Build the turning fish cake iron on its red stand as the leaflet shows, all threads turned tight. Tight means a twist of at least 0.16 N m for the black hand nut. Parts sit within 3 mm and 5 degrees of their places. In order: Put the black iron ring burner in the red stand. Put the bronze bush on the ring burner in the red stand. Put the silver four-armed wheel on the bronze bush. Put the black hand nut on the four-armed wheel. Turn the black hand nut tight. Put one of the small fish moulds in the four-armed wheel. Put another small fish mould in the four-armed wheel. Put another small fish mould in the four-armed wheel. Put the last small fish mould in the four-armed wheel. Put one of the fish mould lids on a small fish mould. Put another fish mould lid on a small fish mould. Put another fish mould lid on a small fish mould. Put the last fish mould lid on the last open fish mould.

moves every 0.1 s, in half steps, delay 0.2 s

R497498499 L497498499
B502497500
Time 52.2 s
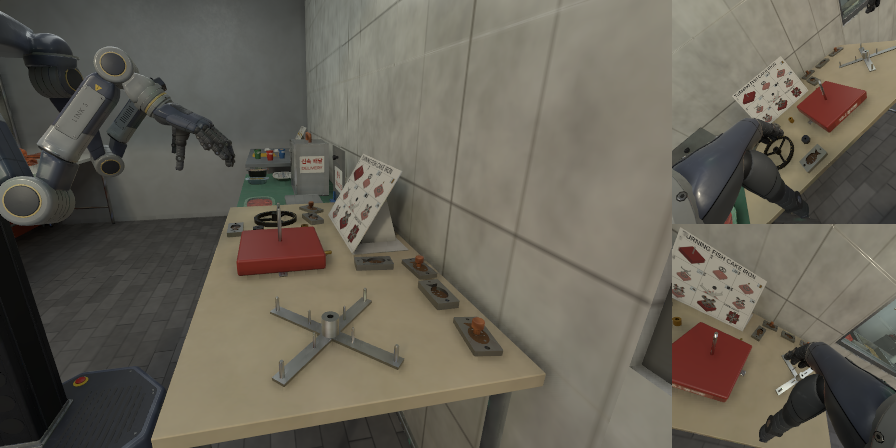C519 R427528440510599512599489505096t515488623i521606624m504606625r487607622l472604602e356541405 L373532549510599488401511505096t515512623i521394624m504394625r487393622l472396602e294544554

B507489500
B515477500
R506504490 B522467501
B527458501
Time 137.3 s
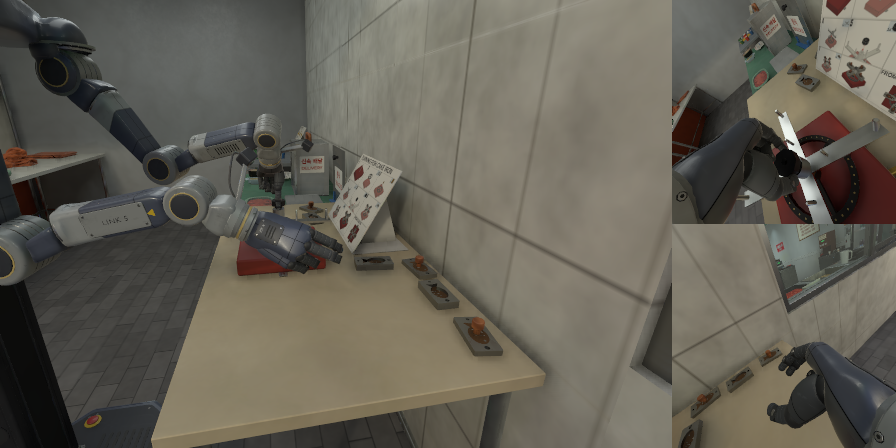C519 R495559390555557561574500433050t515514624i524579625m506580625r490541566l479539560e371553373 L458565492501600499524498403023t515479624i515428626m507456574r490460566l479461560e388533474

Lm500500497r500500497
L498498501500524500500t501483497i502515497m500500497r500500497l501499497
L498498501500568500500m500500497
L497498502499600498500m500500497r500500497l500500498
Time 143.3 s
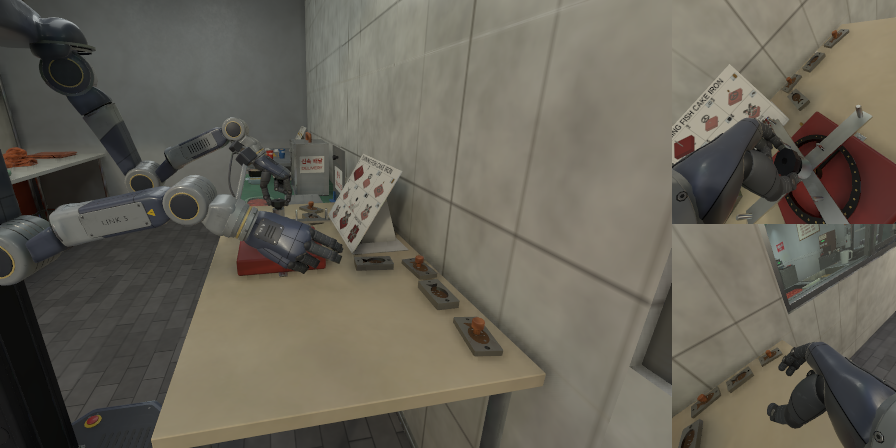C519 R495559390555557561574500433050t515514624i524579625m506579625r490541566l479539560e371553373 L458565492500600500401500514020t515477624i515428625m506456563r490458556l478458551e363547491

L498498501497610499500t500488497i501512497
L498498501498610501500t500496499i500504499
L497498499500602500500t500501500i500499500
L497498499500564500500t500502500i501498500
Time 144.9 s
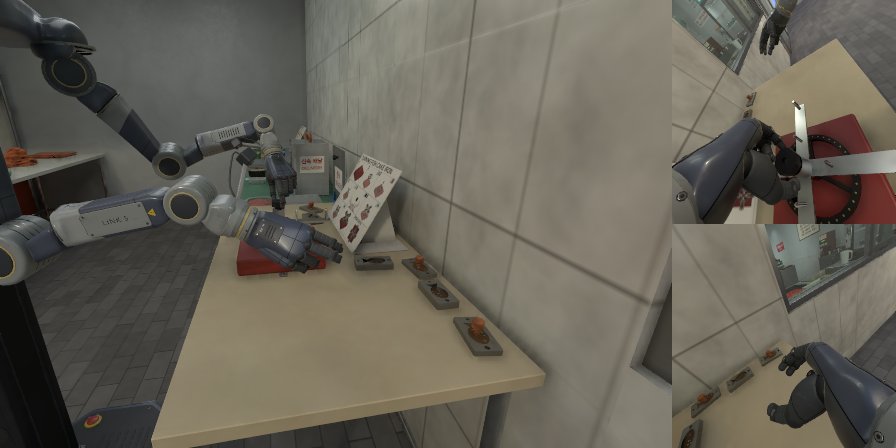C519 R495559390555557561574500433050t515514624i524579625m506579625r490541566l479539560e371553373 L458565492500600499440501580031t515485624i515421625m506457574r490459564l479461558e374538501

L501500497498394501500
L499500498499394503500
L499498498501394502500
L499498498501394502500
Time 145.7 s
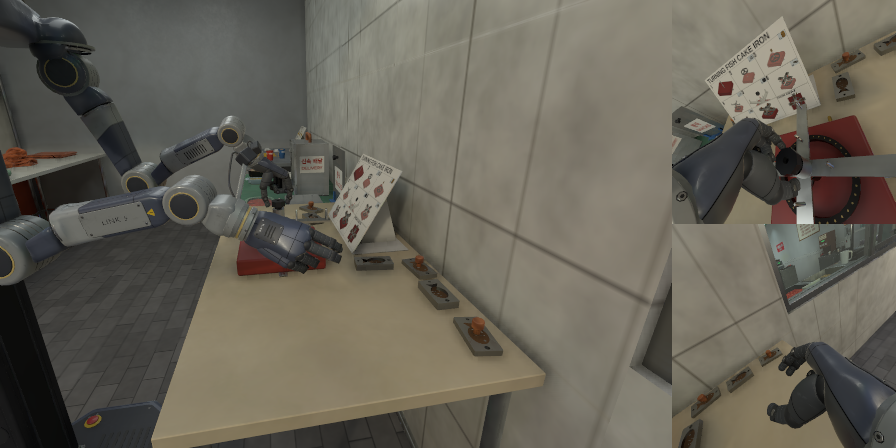C519 R495559390555557561574500433050t515514624i524579625m506580625r490541566l479539560e371553373 L457565492501600498422499437031t515485624i515421625m506457574r490460566l479461560e365548484

L499498498499392503500t500488500i500512500
L498498497500400504500t501495500i501505500
L496496498502438503500t501490499i501508499m500500497r500500498l500500498
L497496499t502486497i502513497r500500497l500500497
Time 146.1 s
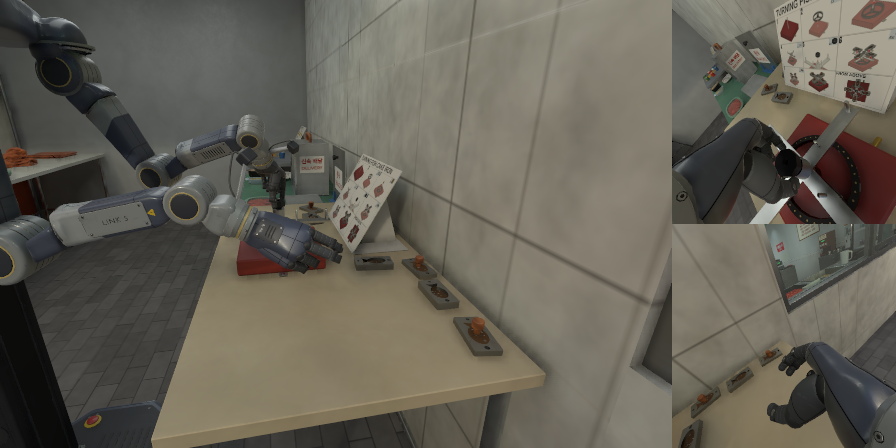C519 R495559390555557561574500433050t515514624i524579625m506579625r490541566l479539560e371553373 L458565492502600498491498400025t515482624i515426626m506457574r490460566l479461560e381539478

Lt501486497i502514496m500500497r500500497l501500497
Lt502483496i502517495m500500497r500500497l501499497
Lt501483496i501517496m500500497r500500497
Li501516496m500500497r500500497l500500498
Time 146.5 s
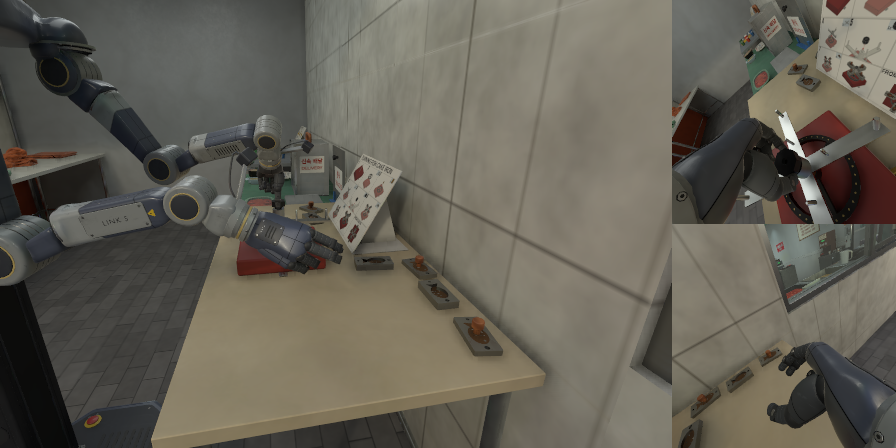C519 R495559390555557561574500433050t515514624i524579625m506580625r490541566l479539560e371553373 L458565492501600499518499402020t515478624i516429625m507457571r490460563l479461557e387535475

Lm500500497r500500497l500500498
L497496502m500500497l500500498
Lm500500497r500499498l500499498
hold
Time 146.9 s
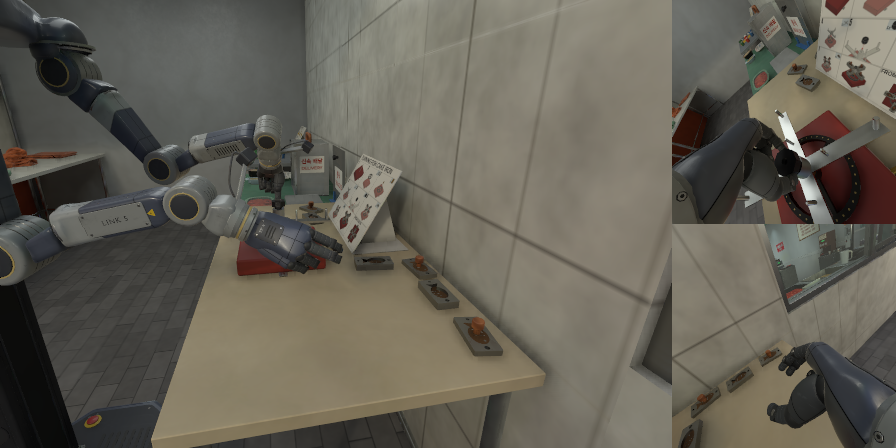C519 R495559390555557561574500433050t515514624i524579625m506580625r490541566l479539560e371553373 L458565492501600499518499402020t515478624i515429625m507456567r491460560l479461554e387534475

Lm500499498r499499498l500499499
hold
L497496502499522498500
L497498502499562498500r500498499l500499499
L497498502502592499500
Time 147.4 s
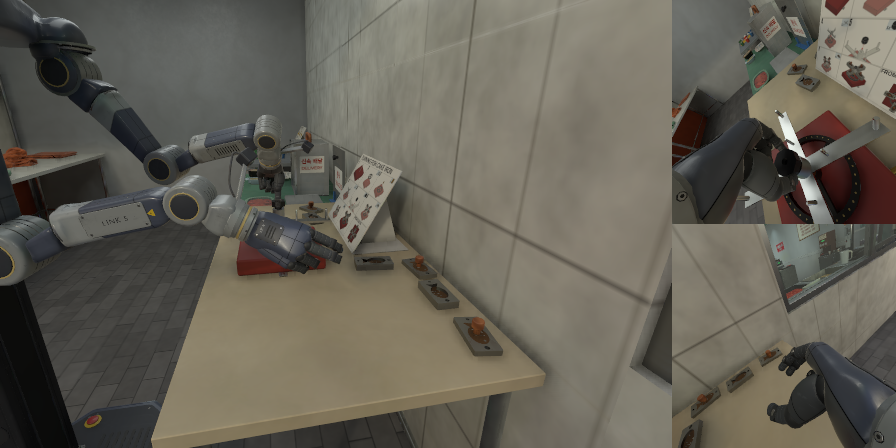C519 R495559390555557561574500433050t515514624i524579625m506579625r490541566l479539560e371553373 L458565492501600499518499402020t515478624i515430625m507456563r490459557l479459552e387535475

L497496502502602499500
L497498502502602499500
L498498501501602497500
L498496501501604497500
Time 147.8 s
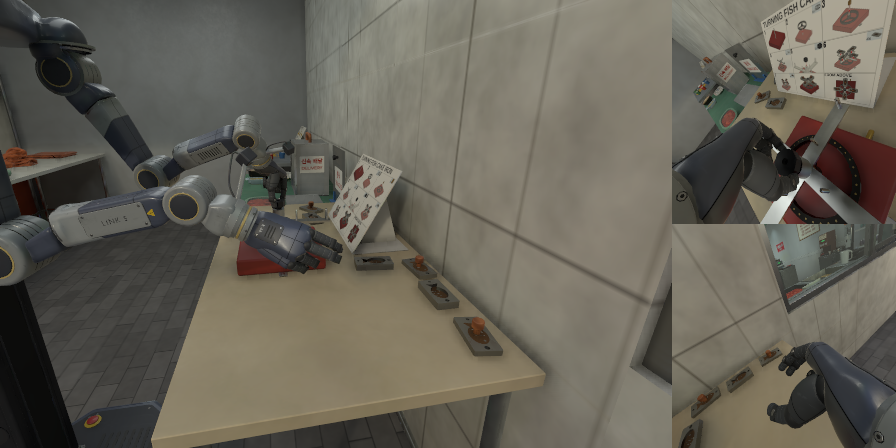C519 R495559390555557561574500433050t515514624i524579625m506579625r490541566l479539560e371553373 L458565492500600499460499408020t516478624i515430625m507455563r490457556l478458551e374543481

L497496502501604497500
L497496502501602497500e480502533
L497496502501602497500
L498496501499604498500t498484497i503517496
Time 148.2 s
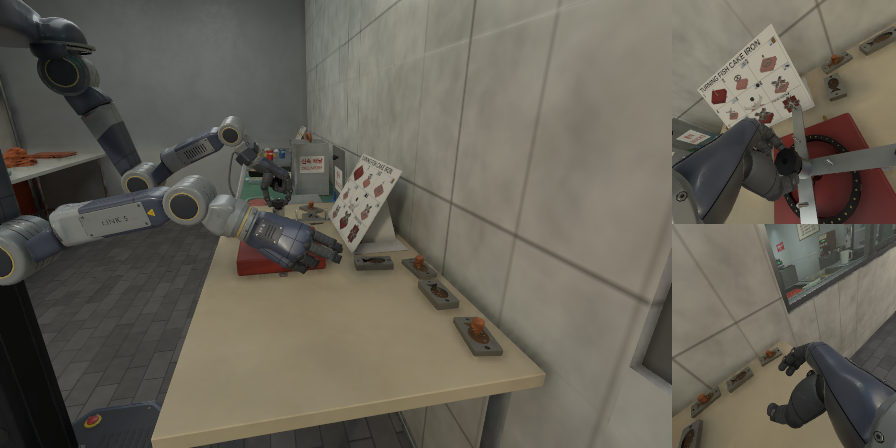C519 R495559390555557561574500433050t515514624i524579625m506580625r490541566l479539560e371553373 L458565492500600499407500463020t517477624i515429625m507455563r490457556l478458551e363548485

L498496501499604498500
L497496502499602498500t499492498i501509498
L497496502499602498500t501500500i499500500
L498496501498580497500t501502500i499499500
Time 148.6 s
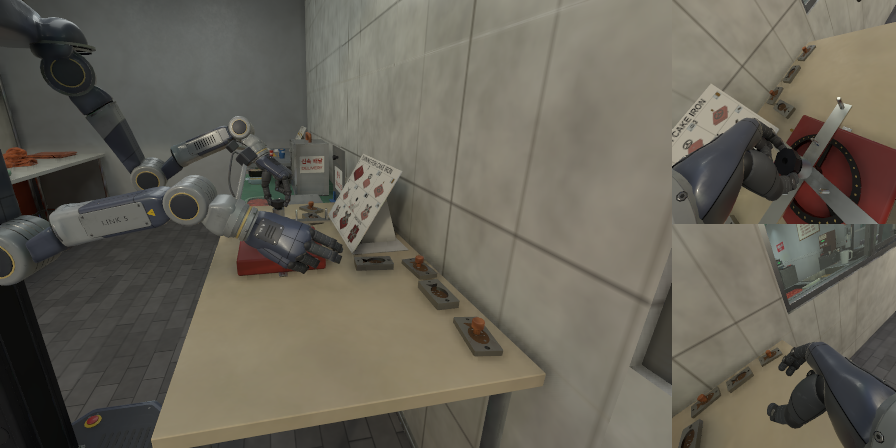C519 R495559390555557561574500433050t515514624i524579625m506579625r490541566l479539560e371553373 L458565492500600500407500538020t515477624i516429625m507455563r490457556l478458551e365545494

L497496499496540498500t501504500i500499500
L496498498t500504500i500498500
Lt499506500i500496500m500501503r500501502l500501501
Li501495500m500500506r500503503l501503503
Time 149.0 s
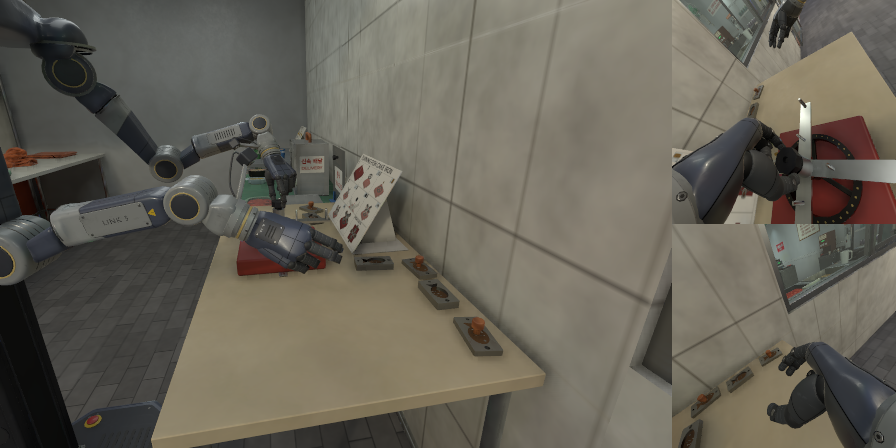C519 R495559390555557561574500433050t515514624i524579625m506580625r490541566l479539560e371553373 L458565493501600499441501581024t517479624i514425626m507455563r490457556l478458551e374538501

Lt499503500i501497500m500501507r500502506l501502505
Lm500500506r500501504
Lm500500505l500500502
Lr500500502l500500503
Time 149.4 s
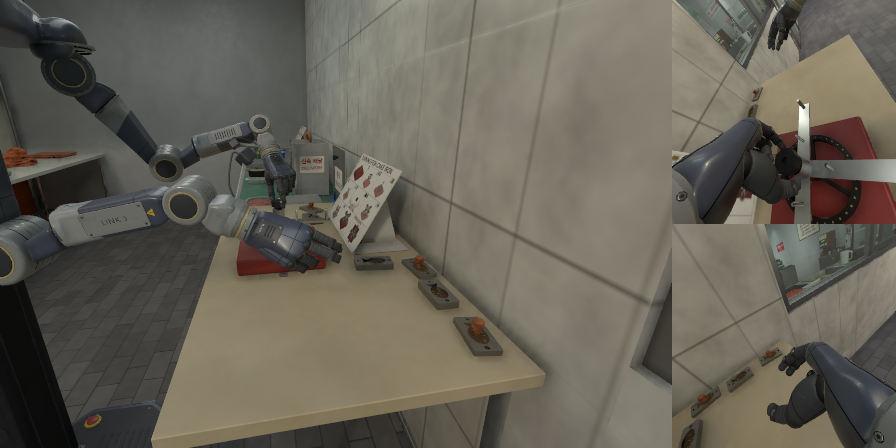C519 R495559390555557561574500433050t515514624i524579625m506579625r490541566l479539560e371553373 L458565492501600498441502581031t516485624i515421626m507456569r490460560l479461554e374538501

L497500499t499500500
Lm500500501r500500502l500500503
Lr500500502
Lr500500502
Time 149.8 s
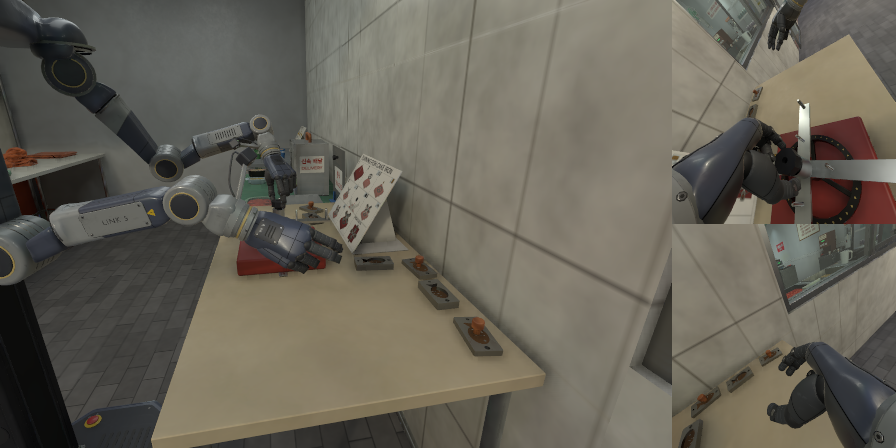C519 R495559390555557561574500433050t515514624i524579625m506579625r490541566l479539560e371553373 L458565492501600498441502581032t516485624i515421626m507456574r490460563l479461558e374538501

Lr500500502
L497498499500492500500
L497498499501454502500
L496500498501414502500
L498498497500396500500
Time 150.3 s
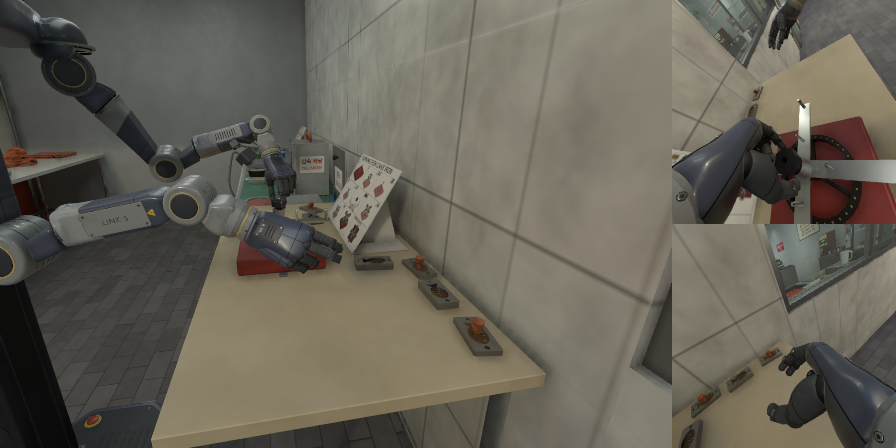C519 R495559390555557561574500433050t515514624i524579625m506580625r490541566l479539560e371553373 L458565492501600498439502579032t515485624i515421626m507456574r490460566l478461559e373538501

L498496497500392500500
L499498498500390500500
L500500500500390500500
L500498500500390500500
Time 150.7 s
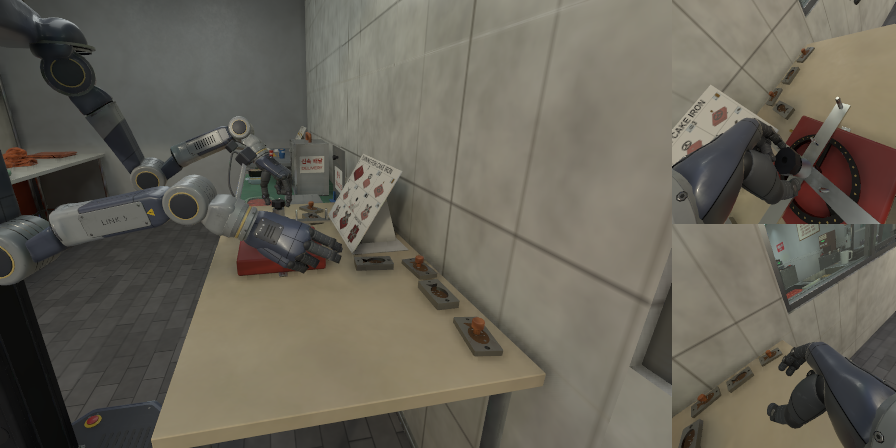C519 R495559390555557561574500433050t515514624i524579625m506579625r490541566l479539560e371553373 L457565492500600499402500520032t515485624i515421626m507456574r490460566l478461559e363547492

L499498498501390502500t500496500i500504500
L499498498501392502500t500488500i500512500
L500498500501398502500t500495500i500506500
L498496501501436502500t500494499i500506499m500500499r500500499
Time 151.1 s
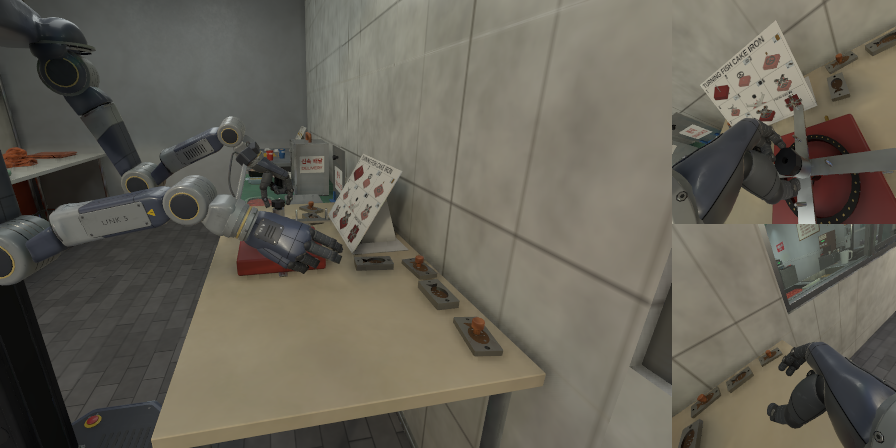C519 R495559390555557561574500433050t515514624i524579625m506579625r490541566l479539560e371553373 L458565492500600498419499442030t515484624i515422626m507456574r490460566l478461559e365548484

L497496499502476499500t502489497i501510497m500500497r500500497l501500498
Lt503482496i502516496
Lm500500497r500500497l501499497
Lt502483496i501516496m500500497r500500497
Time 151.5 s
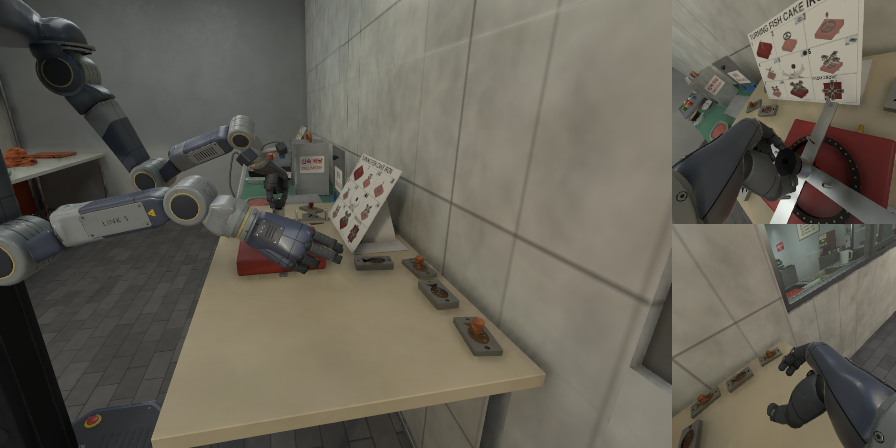C519 R495559390555557561574500433050t515514624i524579625m506579625r490541566l479539560e371553373 L458565492501600499456500410021t514478624i515428625m507456573r490460565l479461559e373544481

Li501516496m500500497r500500497l500500498
L500498500501522502500m500500497r500500497l500500498
L498498501500562500500e465514523
L498498501499590498500m500500497r500499497l500499498
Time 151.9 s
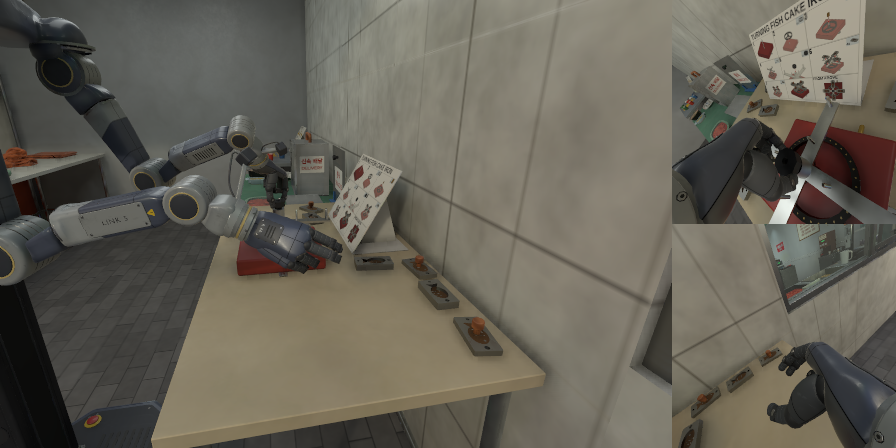C519 R495559390555557561574500433050t515514624i524579625m506579625r490541566l479539560e371553373 L458565492501600499456500410020t515477624i515429625m507456569r490460561l479460556e373544481

L498498501499596498500
L497498499501588497500m500500497l500499498
L497498499501572497500t499483496m500499498r499499498l500499498
L499498498502560499500
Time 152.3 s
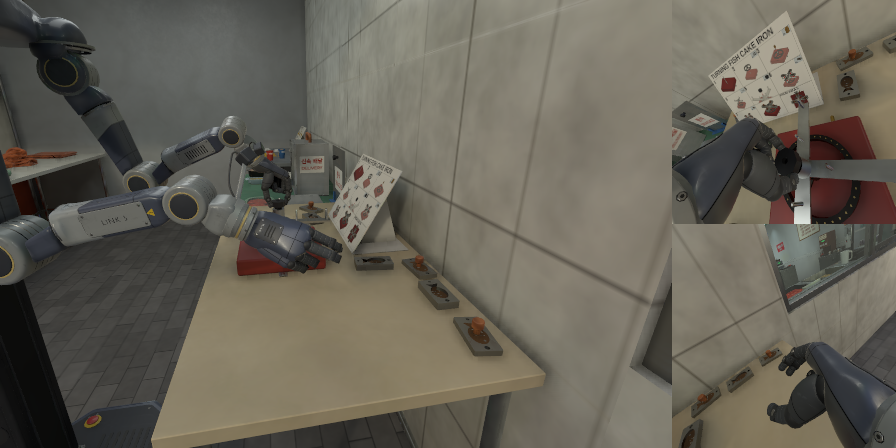C519 R495559390555557561574500433050t515514624i524579625m506579625r490541566l479539560e371553373 L458565492500600498414499449020t517477624i514429625m507456565r490459558l479459553e364548485

L499498498502556499500t495484496m500499499r500499499
L497498499501556497500
L497498502499556498500t493484496i503517496r500498499
L497498502500544500500
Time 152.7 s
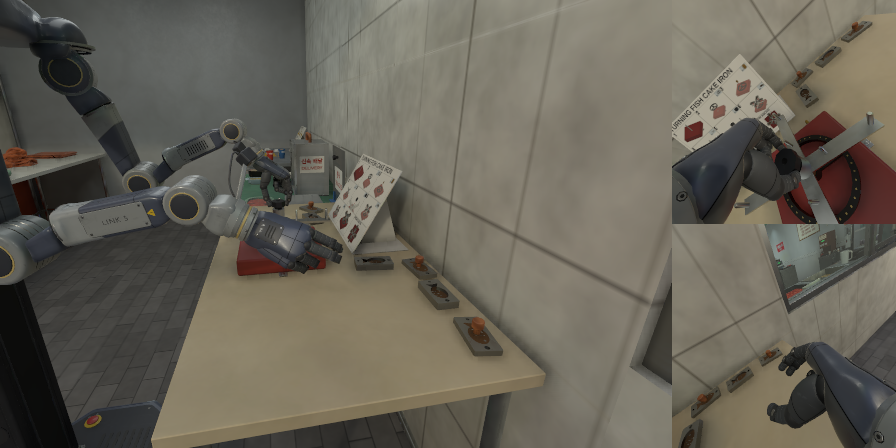C519 R495559390555557561574500433050t515514624i524579625m506579625r490541566l479539560e371553373 L458565492500600499400500495020t520477624i514429625m507455563r490458556l478458551e362548489

L498498501500522500500t491485496
L497498499500508500500
hold
Lt489485496i504518496
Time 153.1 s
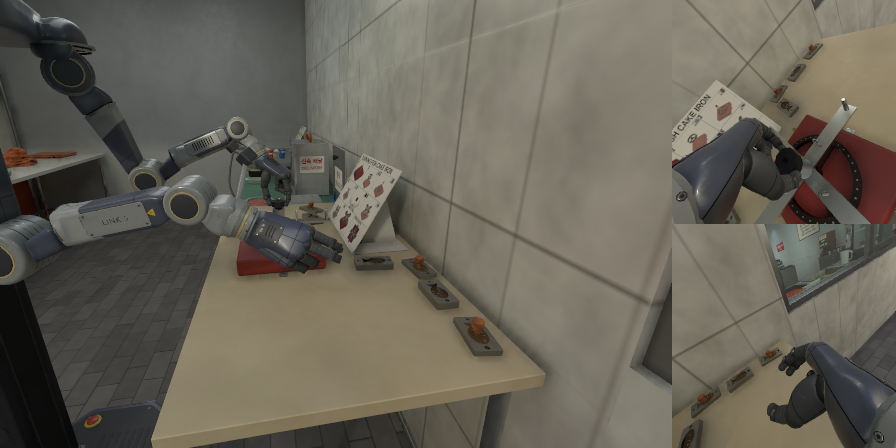C519 R495559390555557561574500433050t515514624i524579625m506580625r490541566l479539560e371553373 L458565492501600499403501524020t521477624i514428625m507455563r490457555l478458551e363546492

L496498498500500500500t494492498i502509498
L496498498500494500500t501500500i500501500
L499496498500490500500t500502500i500499500
L499496498500488500500t500503500i500498500
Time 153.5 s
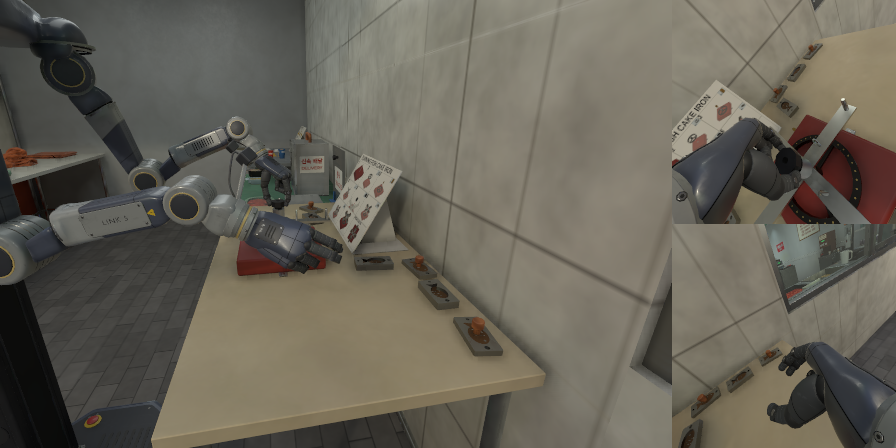C519 R495559390555557561574500433050t515514624i524579625m506579625r490541566l479539560e371553373 L458565492501600499403501523021t521477624i514427625m507455563r490457555l478458551e363547492

L496496498500488500500t500503500i500497500
L497498499500488500500t498507500i500493500m500501503r500501502l500501501
L498498501500490500500t497507500i501494500m500501507r500504504l500500503
L498498501t496505500m500502507r500501505l500501503
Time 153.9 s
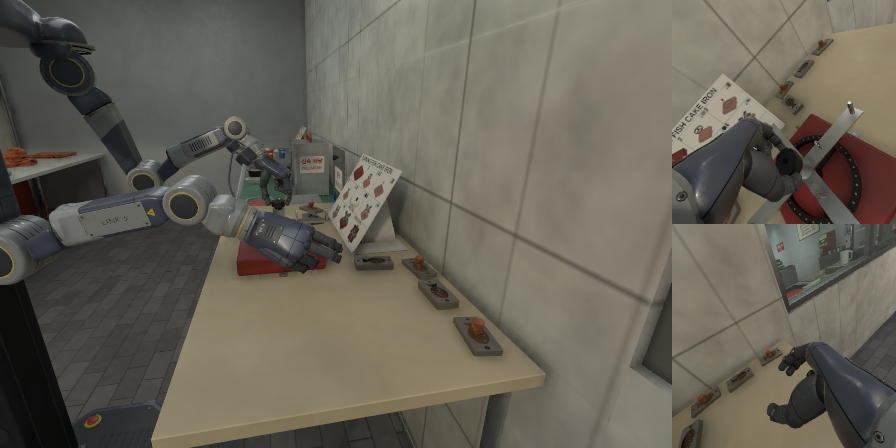C519 R495559390555557561574500433050t515514624i524579625m506580625r490541566l479539560e371553373 L458565492501600499401501514026t521481624i514424625m507455563r490457556l478458551e363547491

Lt497503500m500500506r500501503l501502506
Lt497501500m500500504r500499504
Lm500500503r500500504
L499492505l500500502
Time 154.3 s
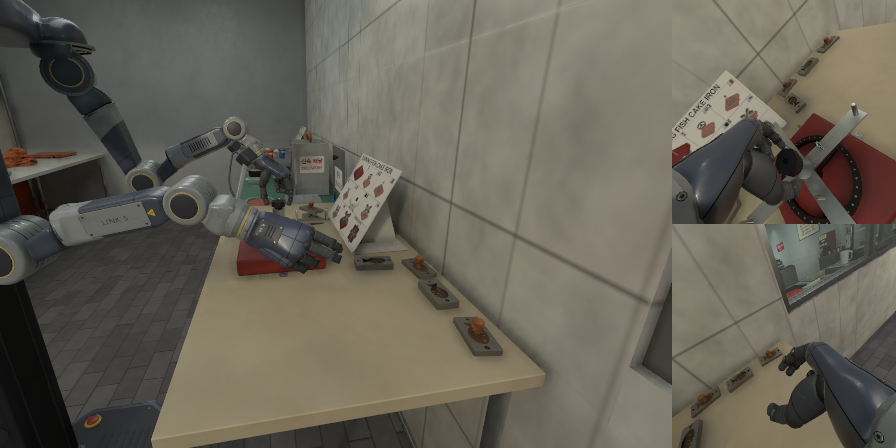C519 R495559390555557561574500433050t515514624i524579625m506579625r490541566l479539560e371553373 L458565492501600499401501510034t517487624i515419625m507456571r490459561l478460556e362547490

L500478519r500500502
L493468544496498500500t500508500i500492500m500500501
L478468569487496501500t500510500i500490500r500501501
L460478582476494503500r500501501
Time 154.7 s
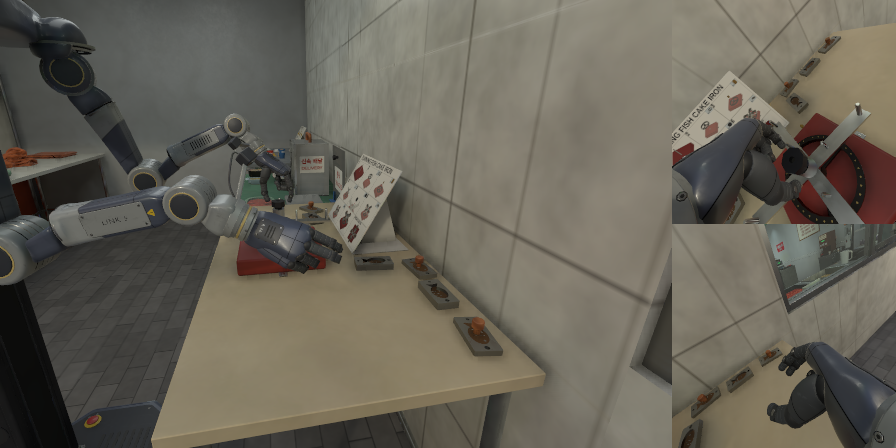C519 R495559390555557561574500433050t515514624i524579625m506579625r490541566l479539560e371553373 L458562495501600499401501510035t515487624i515419625m507457574r490459565l478461559e363547491

L447496583469492502500
L439512578466490502500
L434524574466488502500
L431530571468488501500
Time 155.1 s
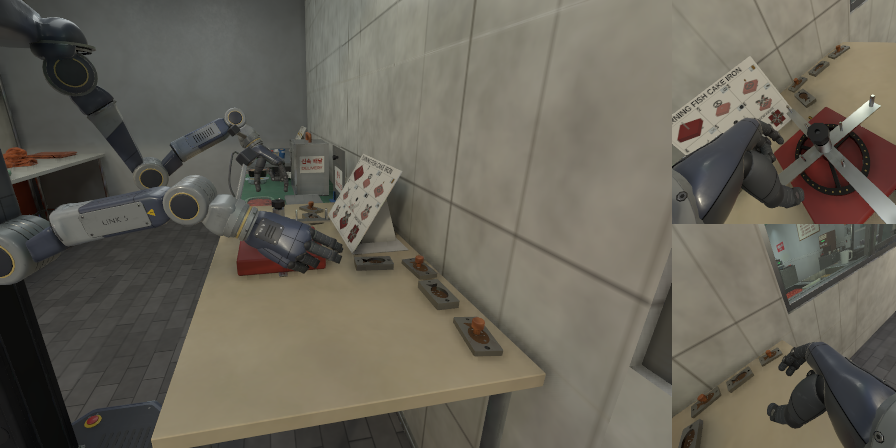C519 R495559390555557561574500433050t515514624i524579625m506580625r490541566l479539560e371553373 L449559512500598480400501505049t515497624i515409625m507457574r490460566l478461559e363545496

L430536570472488500500
L430540570479490501500
L430544567488490500500
L431546564496488500500
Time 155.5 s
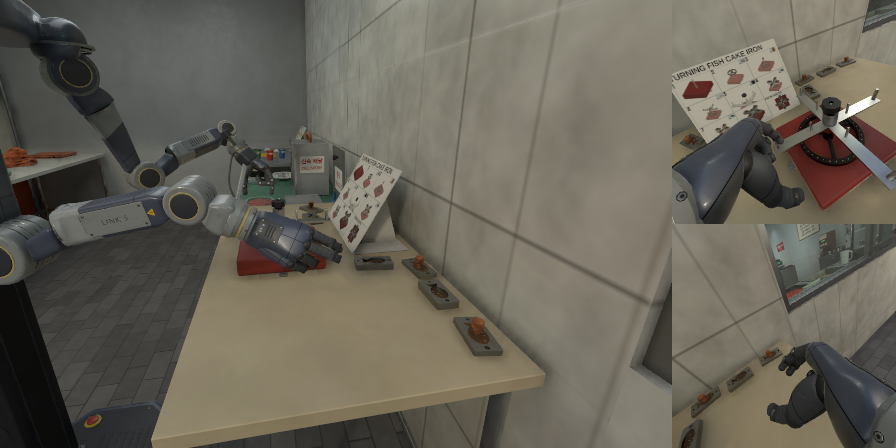C519 R495559390555557561574500433050t515514624i524579625m506579625r490541566l479539560e371553373 L434566527503591458400501495049t515497624i515409625m507457574r490460566l478461559e357547498

L433550563502488503500
L436552561508490502500
L437554558513490502500
L438554556515490502500
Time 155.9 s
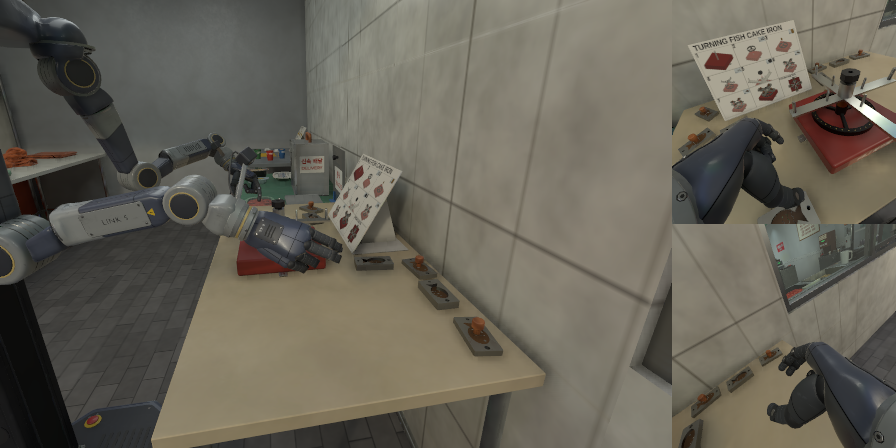C519 R495559390555557561574500433050t515514624i524579625m506580625r490541566l479539560e371553373 L420577541506590456401500487049t515497624i515409625m507457574r490460566l478461559e352548499

L439552555516490504500
L449544547514490504500
L463532531509494504500
L478518518505496501500
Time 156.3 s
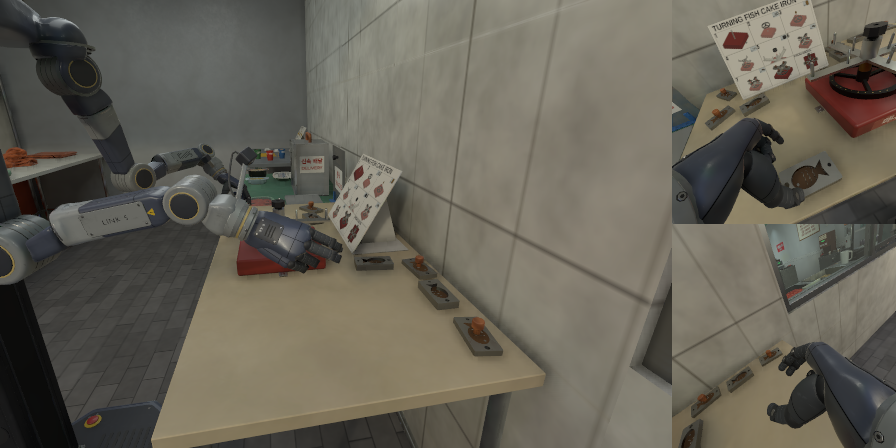C519 R495559390555557561574500433050t515514624i524579625m506579625r490541566l479539560e371553373 L407589554507594466402500480049t515497624i515409625m507457574r490460566l478461559e348549499

hold
hold
L498498497
hold
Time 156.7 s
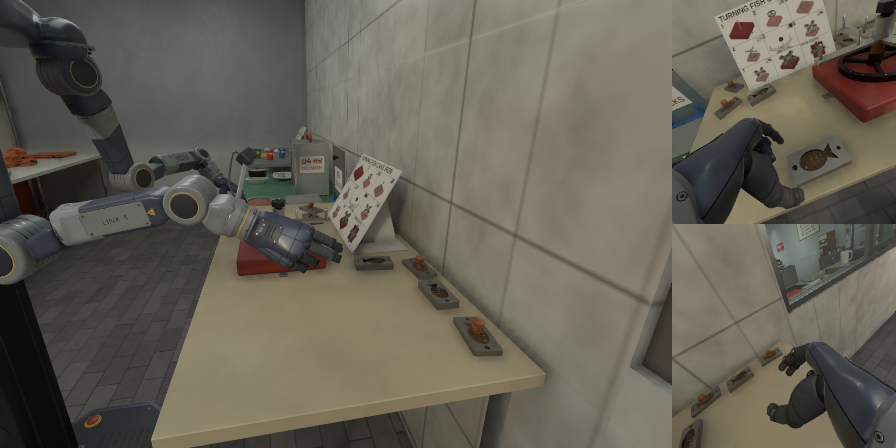C519 R495559390555557561574500433050t515514624i524579625m506580625r490541566l479539560e371553373 L403592558507595470403500477049t515497624i515409625m507457574r490460566l478461559e347549499

hold
L502508485
L508520467
L514536452501502502500
L515544447t500494500i500504500
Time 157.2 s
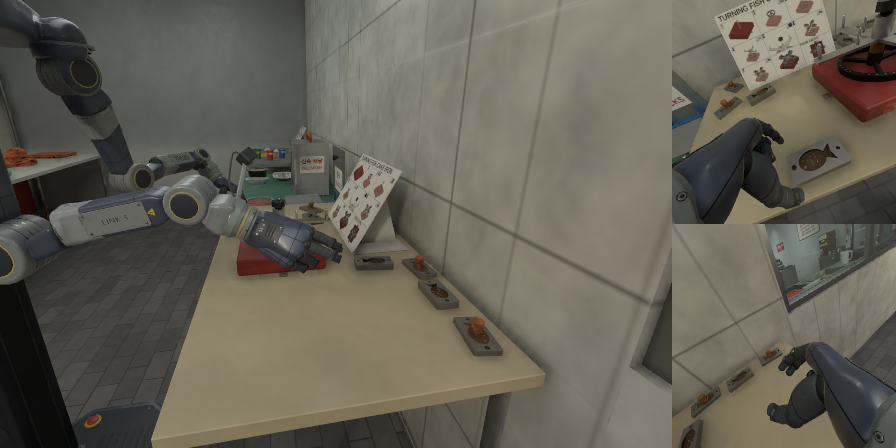C519 R495559390555557561574500433050t515514624i524579625m506579625r490541566l479539560e371553373 L403593557507595470403500477049t515497624i515409625m507457574r490460566l478461559e347549498

L509544457t500487500i500512500
L504534475t500487500i500512500
L501518490t500489500i500512500
Lt500499500i501502500
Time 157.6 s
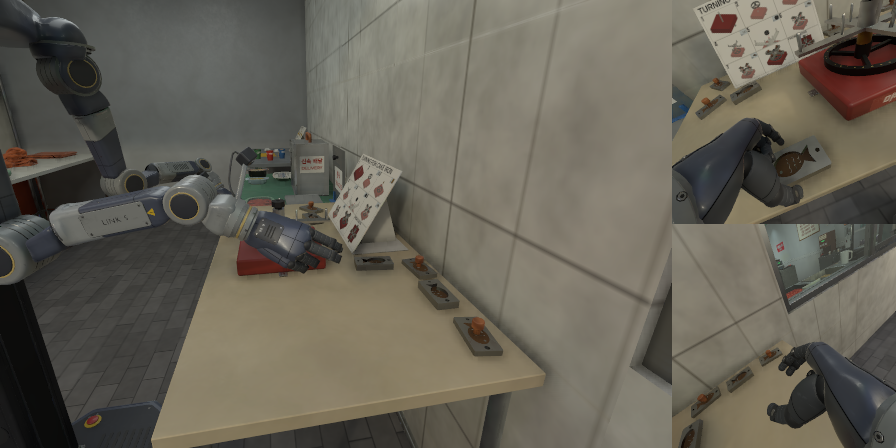C519 R495559390555557561574500433050t515514624i524579625m506579625r490541566l479539560e371553373 L406602547506595470402499478041t515491624i515415625m507457574r490460566l478461559e345552490

Lt500493499i501508499m500500497r500500498l501500498
Lt501486498i502515498r500500497
Lt501485498i502516498m500500497r500500497l501500497
Lt501481497i502519497m500500497r500500497
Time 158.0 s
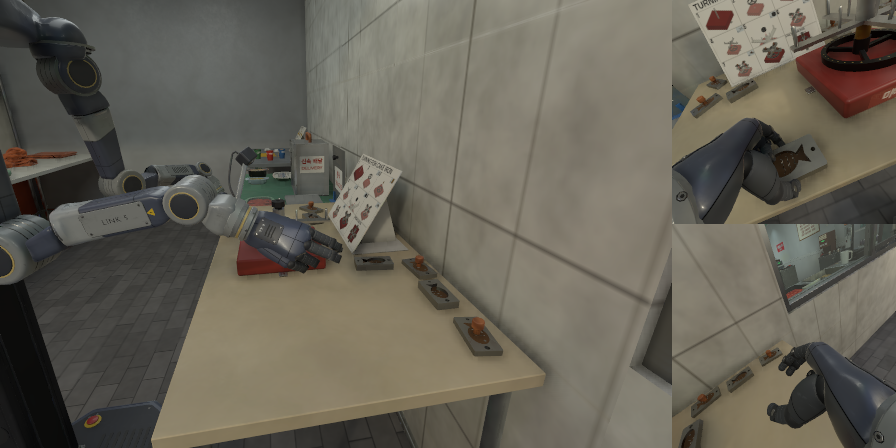C519 R495559390555557561574500433050t515514624i524579625m506579625r490541566l479539560e371553373 L406604546506595470402499478033t515486624i515419625m507457573r490460564l479461558e344552490

Lm500500497r500500497l501500498
Li501519497m500500497r500500497l500500498
L499496498m500500497r500500497l500500498
L501482497
